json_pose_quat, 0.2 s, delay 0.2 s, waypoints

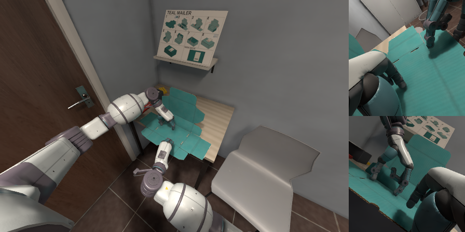R 551 171 794, 64 -3 -77, 77 -3 64, 35, tips 21 20 153, 22 96 155, 9 55 93. L 710 239 803, 5 -1 -100, 18 98 0, 48, tips 22 -11 153, 22 -105 155, 9 -54 93. Base. Head 18 44. Camera 198 24 1426, 69 22 -69, 30 -95 0
{"right": {"position": [0.551, 0.171, 0.794], "rotation": [0.247, 0.679, 0.650, 0.234], "gripper": 0.035, "thumb": [0.021, 0.020, 0.153], "index": [0.022, 0.096, 0.155], "middle": [0.009, 0.055, 0.093]}, "left": {"position": [0.710, 0.239, 0.803], "rotation": [0.027, 0.089, 0.996, -0.004], "gripper": 0.048, "thumb": [0.022, -0.011, 0.153], "index": [0.022, -0.105, 0.155], "middle": [0.009, -0.054, 0.093]}, "base": [0.000, 0.000, 0.000], "head": [0.306, 0.764]}

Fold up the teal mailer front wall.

{"right": {"position": [0.579, 0.164, 0.848], "rotation": [0.184, 0.699, 0.660, 0.207], "gripper": 0.024, "thumb": [0.021, 0.021, 0.153], "index": [0.021, 0.096, 0.155]}, "left": {"position": [0.712, 0.239, 0.778], "rotation": [0.021, 0.088, 0.996, 0.009], "gripper": 0.050, "thumb": [0.021, -0.011, 0.154], "index": [0.020, -0.109, 0.155]}, "head": [0.303, 0.767]}
